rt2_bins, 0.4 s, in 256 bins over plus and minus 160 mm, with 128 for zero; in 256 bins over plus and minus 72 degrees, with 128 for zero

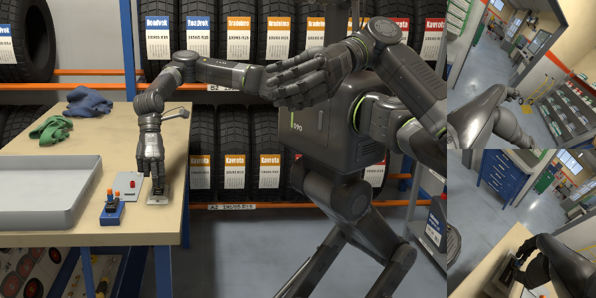R 454 -195 57, 0 -1 -100, 37 93 -1, 21, tips 15 29 124, 24 65 126, 6 64 125, -10 40 66, -21 39 60. L 422 263 436, 77 -56 -29, -58 -81 4, 96, tips 15 12 123, 21 -106 124, 4 -106 125, -13 -107 122, -28 -104 102. Base. Camera 858 811 580, -49 -79 -37, -85 52 1

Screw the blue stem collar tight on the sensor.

0 129 128 127 128 128 210 198 128 128 128 128 128 128 128 128 128 128 128 128 128 128 128 128 128 128 128 128 128 0 128 128 128 128 128 128 128 128 128 128 128 128 128 128 128 128 128 128
